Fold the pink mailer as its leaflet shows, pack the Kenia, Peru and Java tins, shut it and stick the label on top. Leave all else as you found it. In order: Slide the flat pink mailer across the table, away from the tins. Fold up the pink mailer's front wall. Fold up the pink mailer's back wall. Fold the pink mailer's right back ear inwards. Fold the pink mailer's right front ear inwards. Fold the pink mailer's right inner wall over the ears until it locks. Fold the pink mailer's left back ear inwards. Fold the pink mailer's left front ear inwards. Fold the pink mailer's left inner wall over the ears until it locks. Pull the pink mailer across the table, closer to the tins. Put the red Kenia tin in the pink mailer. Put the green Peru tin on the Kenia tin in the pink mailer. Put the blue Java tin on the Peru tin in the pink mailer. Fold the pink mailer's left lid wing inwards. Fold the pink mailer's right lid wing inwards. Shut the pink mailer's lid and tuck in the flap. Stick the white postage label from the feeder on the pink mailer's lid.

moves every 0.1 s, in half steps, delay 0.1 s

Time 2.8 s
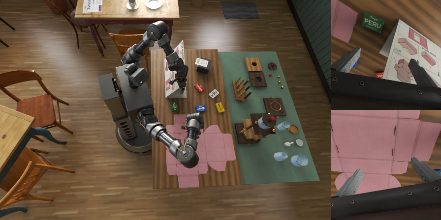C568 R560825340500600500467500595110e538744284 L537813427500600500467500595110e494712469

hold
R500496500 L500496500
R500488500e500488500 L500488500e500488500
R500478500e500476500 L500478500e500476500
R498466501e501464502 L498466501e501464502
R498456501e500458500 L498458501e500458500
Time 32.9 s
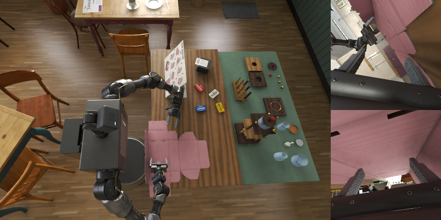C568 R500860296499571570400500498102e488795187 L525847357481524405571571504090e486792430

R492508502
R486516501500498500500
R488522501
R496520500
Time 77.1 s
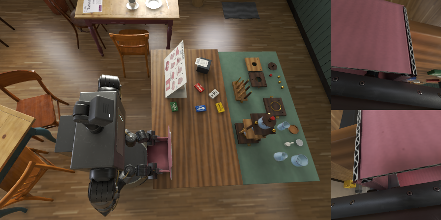C568 R506858272561579503496500600009e420807221 L500859333558581510494491599024e409808361

L502500502483500487500
L500502504487500489500
hold
hold
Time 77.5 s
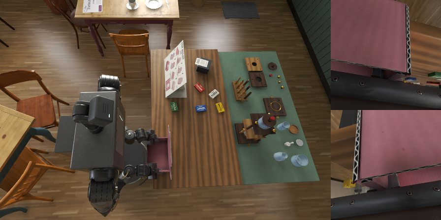C568 R506858272562578503495500600009e420806221 L500858333561579504494500600009e406808366

L504508504500500496500
hold
hold
R534504508 L539506510
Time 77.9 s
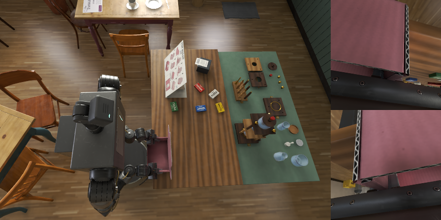C568 R506858272562579503495500600009e421806221 L500858333561579503495500600009e406808368

R569504514 L575506517
R597504518 L603504520
R599504518 L605504520
R595504518 L603502520
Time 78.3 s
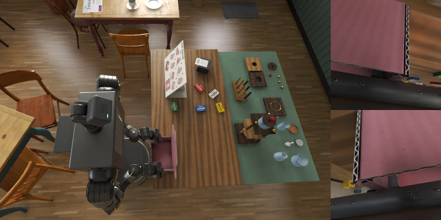C568 R516858274561579503495500600009e429808224 L511858335561579503495500600009e415810368

R591502518 L597502520e573504513
R591502518498500498500 L597502520
R587504517 L593502520
R558504510 L563502514
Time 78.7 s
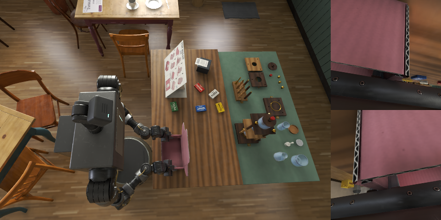C568 R535858277561579503496500600009e443810230 L530858338562579503495500600009e430811369

R524504503
L506500502
R498502498500500498500
hold
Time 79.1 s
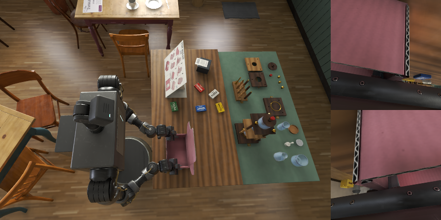C568 R543858279561579502496500600009e448810234 L538858340562579503495500600009e436811369

R498504498500500500521 L504502502500498498521
hold
hold
hold
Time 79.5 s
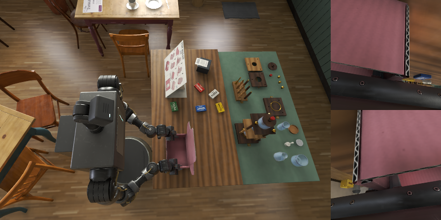C568 R543858279561579503496500600020e448810234 L538858340562579502495500600009e436811369

hold
hold
L502504500500500498500
hold
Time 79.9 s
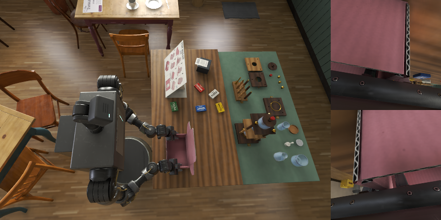C568 R543858279561579503496500600030e448810234 L538858340562578503495500600030e436810369

R490488499 L492488500
R476460499 L478460499
R466430498e508494468 L466432498
R462416498 L460416498
R453428489498494494526 L459426516500502496526
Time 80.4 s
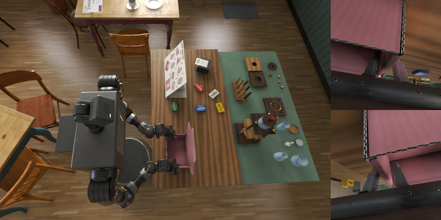C568 R539851279561579503496500600030e448809230 L534851340563578503495500600030e434811370

R437456476499484486500 L461446548498504492500
R424480465499474482500 L455468575501504486500
R416486463499468484500e434460366 L443478577501502480500
R416486465499462486500e457438353 L434486568503498480500e414482597
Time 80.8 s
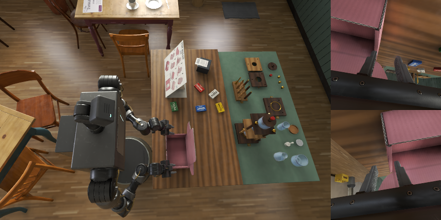C568 R527841274567574509486501599045e443806217 L526839348567574502497501600048e427811379

R420488465501458488500e477418346 L434496556501498486500e423476583
R426492469504456492500 L443500547500498492500e436476564
R431494474506456494500 L450504537500498494500e445478547
R435496476506460498500 L462502526500496496500e460482530
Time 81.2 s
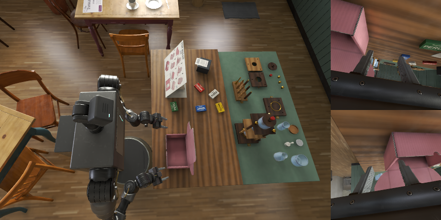C568 R511838268568568527460503591056e437792188 L513837360574567503496500600056e412806396

R443498478506466502500 L481502511e481490511
R461500484504476502500 L496500502e496498502
R483500491 Le498502500
hold
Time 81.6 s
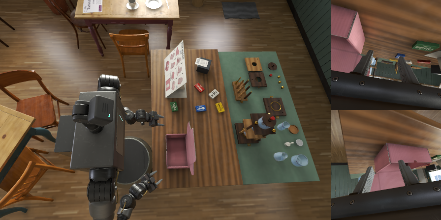C568 R500837263559567545439500579056e440776171 L508837364575566504494500600056e406804400

hold
hold
hold
L500500500 B500500501
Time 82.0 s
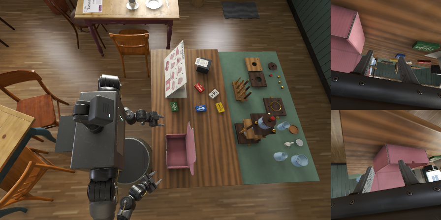C568 R499837263559567546438500579056e440775170 L508837364575566504494500600056e407804400

B500500507
B500500519
R502500502 B500500534
R502500502500498500500 B500500547
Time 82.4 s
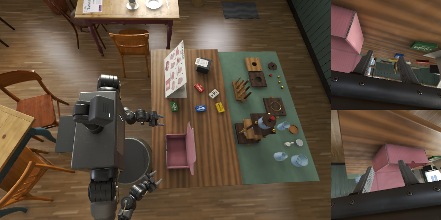C568 R500837264558567547437500577056e443775171 L507837365575566506492500600056e405804399

L500500504 B500500557
R500500502 B500500566
L498500502 B500500573
R500500502 B500500577
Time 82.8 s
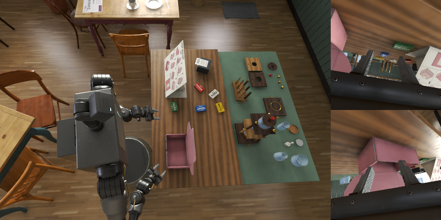C568 R506837278549567556425500566056e465775177 L497837380573566518476500597056e390804397

B500500577
B500500577
B500500573
B500500566
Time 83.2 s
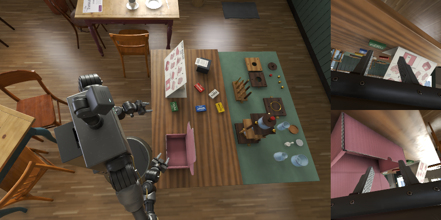C568 R510837299535567566412500547056e493775191 L479837396567566533456500590056e371804389

B500500557
B500500545
L501500498 B500500533
B500500520
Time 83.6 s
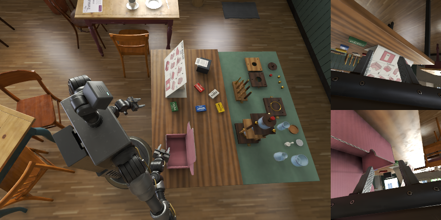C568 R511837315524567571405500532056e512775206 L463837405561566544441500581056e358804380

R500500497 B503500508
L503500500 B513500500
R501500498 B528500499
B542500499
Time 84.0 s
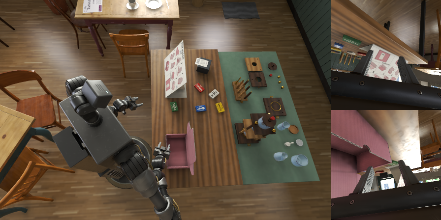C568 R511837319521566572404500528056e517775210 L461837407559566547438500578056e357804378

B552500500
B556500500
B553500500
B543500500
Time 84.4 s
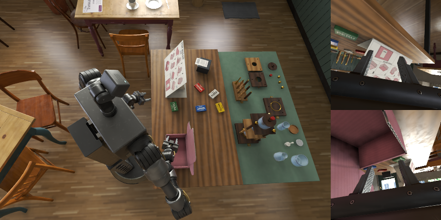C568 R528838332521567571404500528056e532775222 L478838420559566546438500579056e373804391

B529500500
L494496495 B513500499
B502500494
B499500484
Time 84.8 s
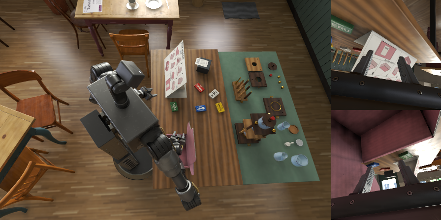C568 R539838341521567571404500528056e543775231 L489838429559566546438500579056e384804399

B499500471
R503500500500502500500 B500500459
R504502501 L506502502 B500500449
B501500441
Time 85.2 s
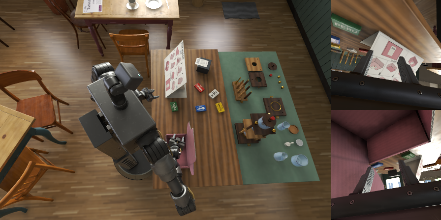C568 R538837333527567570407500536056e535775223 L494837424562566542444500583056e389804403

B500500433
B500500426
L501500498500502500500 B500500421
B500500418
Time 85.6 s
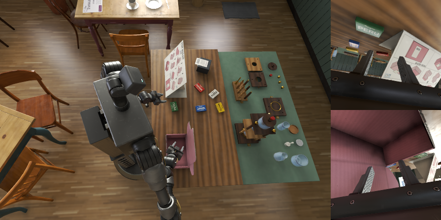C568 R537837315540567563415500553056e513775208 L512837413569566530461500592056e404804412

B500500418
B500500420
L498498500 B500500423
B500500426
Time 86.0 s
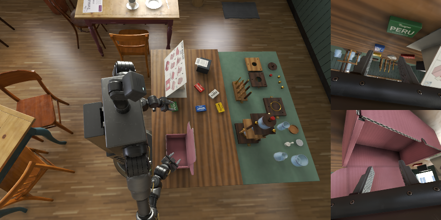C568 R531837294553567552430500571056e482775196 L530838395574566512484500599056e424804420

B500500434
R500500500 B500500442
L500500502 B500500451
B500500461
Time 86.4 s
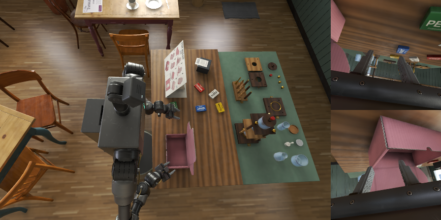C568 R522837277563567541445500584056e455775191 L541837377575566497504500600056e442804422

B500500472
R502500502 B500500485
L498500502500498500500
hold
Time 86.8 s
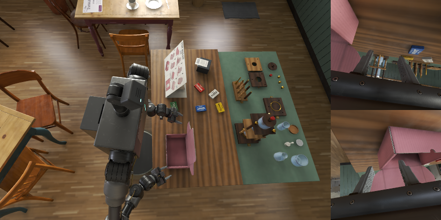C568 R517837271566567535453500588056e443775190 L544837368575566490513500599056e450804422

L500500502
hold
hold
hold
R510494497504490496500 L502500538504514496526
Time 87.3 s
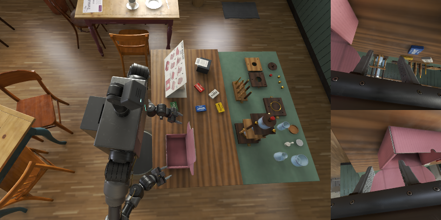C568 R517837271566567535453500588056e443775190 L544837368575566491512500599056e450804421

R519490492505480493500 L509500576507528493500
R525488489505474493500 L531496593511534493500
R525488491506474495500 L560492582512532497500
R523488489506472495500 L582486563514528500500
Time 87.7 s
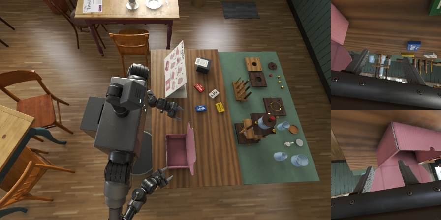C568 R520836269564563544444500583056e447770186 L546837380575564483526495596082e458793446

R520490484504472496500 L590480548515524504500
R518488484504472496500 L591478538513518507500
R519488486504472496500 L590478534513516509500
R519488490502472498500 L588482534513514509500
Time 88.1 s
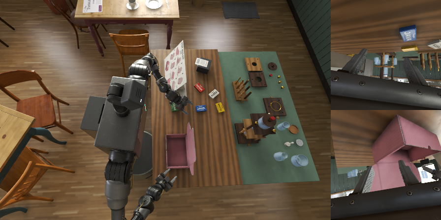C568 R525834267556560557429500570056e453763181 L564834390571567477542486590082e480777464

R519488490502472498500 L589484540513514511500
R521488488502472498500 L588486550514516515500
R518488486502472498500 L583490559514516517500
R518488486502472500500 L569498575512516519500
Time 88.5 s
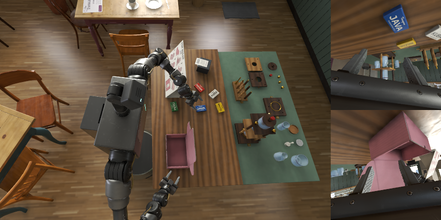C568 R529831265545558568417500555056e459759179 L582830398564573477552481584082e498769466

R517490486502472500500 L552508589512516521500
R517488488502472500500 L534516603510514521500
R517488488502472500500 L516524605508514521500
R517488486502472500500 L502530606506514519500
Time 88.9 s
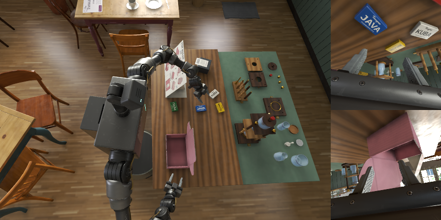C568 R532829262531556576407500538056e466757178 L594831416551583477563482576082e507761467

R517490486504472500500 L492532604506512517500
R517490486504472500500 L485536600504510520500
R516488484504472500500 L483538599504510520500
R516488484504474500500 L482538589504510520500
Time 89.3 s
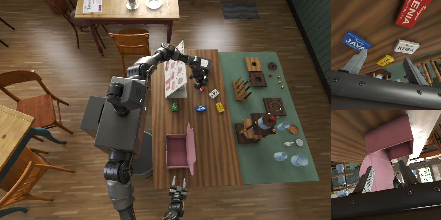C568 R536827259516554582402500519056e474756180 L593838437537590476571489570082e510757468

R516488484506474499500 L481538579506508519500
R517488486506476499500 L487536566508506521500
R515490486506480499500 L494532551508506521500
R509494491 L499518528506504515500
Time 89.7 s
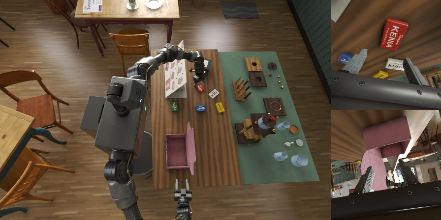C568 R539824256501551586400500501056e484755183 L590846454523595478576497565082e518756464

hold
hold
L496498500502500500500
hold
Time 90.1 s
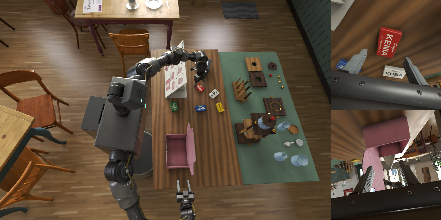C568 R540823255497550587400500496056e488755184 L590848457516597479577501563082e524755459

hold
L508536499510500501496
L512568497516500502500
R500500500500498500500 L509578493516500500500
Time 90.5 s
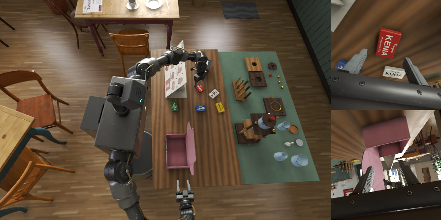C568 R540823255497550587400500496056e488755184 L590850457516597482577499563082e525756458

L507562495510500497500
L502544498506500495467
L502524500
L500510500
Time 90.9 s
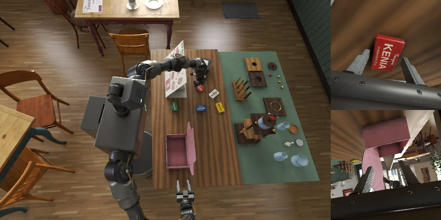C568 R540824255496550587400500495056e488755184 L591863456517598489578494563064e529763449

hold
hold
L500502500
R500500500 L500486500498500504500
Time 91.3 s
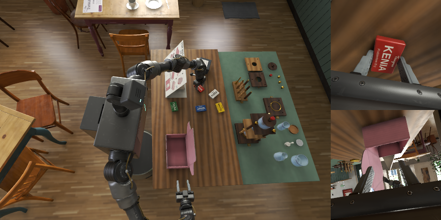C568 R540823255496550587400500495056e488755184 L591864456517598490577493563055e530763448

L500464500495500507500
L500444500493500507500
L498440498493500507500
L498460498
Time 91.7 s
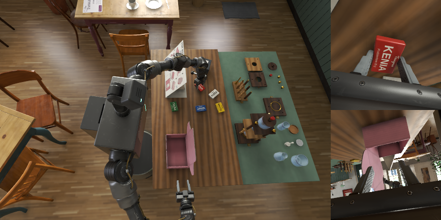C568 R540823255496550587400500495056e488755184 L592858456514598487578497563055e530760450

hold
hold
hold
hold
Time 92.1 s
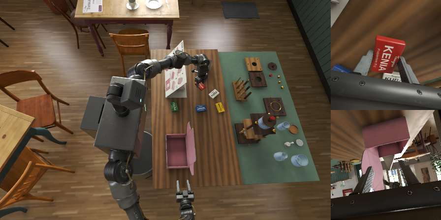C568 R540823255496550587400500495056e488755184 L591853456512598485578500563055e530757452

L487490471489512489500
L477480440477526478500
L476470410475532477500e423502563
L488466393482528480500e450498538
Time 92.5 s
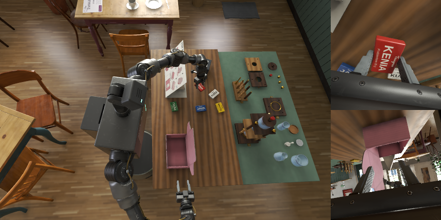C568 R540824254496550587400500495056e488755184 L589852450517596478582499557055e523758458

L496466380490524483500
L500464379496520486500
L497464384501518488500
L489462390505516489500
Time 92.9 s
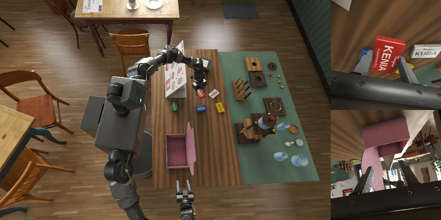C568 R540823255496550587400500495056e488755184 L588845428524591467591492542055e515759463

L478464394507514491500
L470462395509514493500
L458462398511512495500
L447462405511510495500
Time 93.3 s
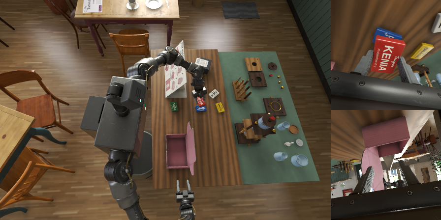C568 R540823255496550587400500495056e488755184 L584837406526591468593484532055e516761462

L434464415512508497500
L423466422512508497500
L413470429512508499500e535500472
L408478432510506499500e549484468
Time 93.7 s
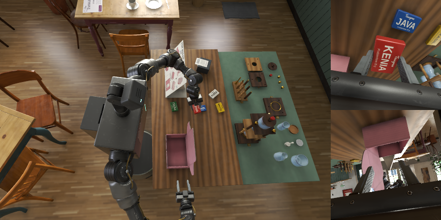C568 R540823255496550587400500495056e488755184 L571830388528593475595478524055e520763458

L413482440508504501500e560472465
L413488444506504501500e569470452
L417494445e575470435
L418502439504502504500e588474411
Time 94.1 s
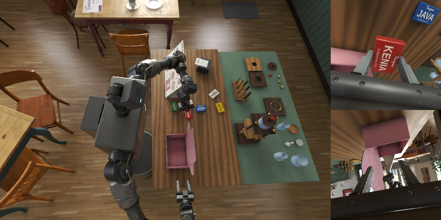C568 R540823255496550587400500495056e488755184 L553826375528594479595476520055e530759451

L425508426502502504500e595478380
L432516413500504504500e592478355
L448526401499504506500e575478348
L468532393497504506500e556478357
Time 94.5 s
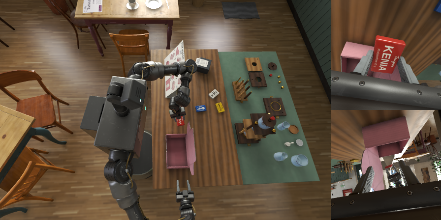C568 R540823255496550587400500495056e488755184 L538827361527594479596477518055e548754428

L485538389495504509500e529492382
L497540390495504509500e510514410
L510542392495504509500e492534434
L516546395497506510500e481548444
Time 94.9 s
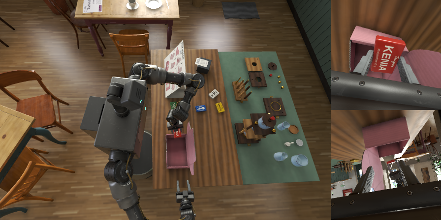C568 R540823254496550587400500495056e488755184 L534835339521595477597482515055e556753403

L521550399499506512500e481542444
L519556403502508514500
L507562419506512519500
L495568436511514523500
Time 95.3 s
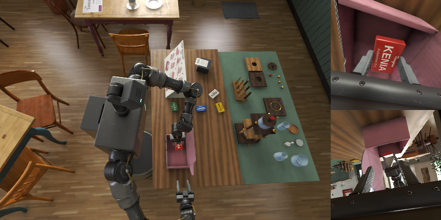C568 R540823255496550587400500495056e488755184 L537845318513596476599490511055e552761390

L494570464508508515500
L497570488503504506500
L500554502
L500534504
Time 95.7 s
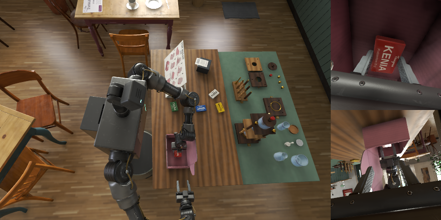C568 R540824254496550587400500495056e488755184 L536859309501598481600500504055e547767379

L500514502
hold
hold
L500504502
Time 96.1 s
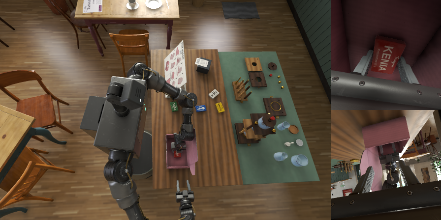C568 R540823255496550587400501495056e488755184 L536863309501598481600499504055e546769379

hold
L500504502500500502513
hold
hold
